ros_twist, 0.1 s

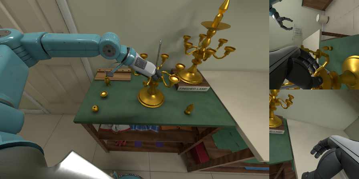R 455 -332 295, 5 12 -99, 91 -41 0, 52, tips 15 13 124, 24 80 125, 6 80 125. L 532 122 197, 60 -12 -79, 10 99 -8, 22, tips 14 -29 124, 24 -67 125, 6 -66 125. Base. Camera 171 34 489, 63 30 -72, 43 -90 0

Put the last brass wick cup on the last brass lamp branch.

right_twist: {linear: {x: 0.000, y: 0.000, z: 0.000}, angular: {x: 0.00, y: 0.00, z: 0.00}}
right_gripper: {position: 0.052}
right_thumb: {thumb_x: 0.000, thumb_y: 0.000, thumb_z: 0.000}
right_index: {index_x: 0.000, index_y: 0.000, index_z: 0.000}
right_middle: {middle_x: 0.000, middle_y: 0.000, middle_z: 0.000}
left_twist: {linear: {x: -0.031, y: 0.008, z: 0.045}, angular: {x: 0.00, y: 0.00, z: 0.00}}
left_gripper: {position: 0.023}
left_thumb: {thumb_x: 0.000, thumb_y: 0.000, thumb_z: 0.000}
left_index: {index_x: 0.000, index_y: 0.000, index_z: 0.000}
left_middle: {middle_x: 0.000, middle_y: 0.000, middle_z: 0.000}
cmd_vel: {linear: {x: 0.000, y: 0.000}, angular: {z: 0.00}}
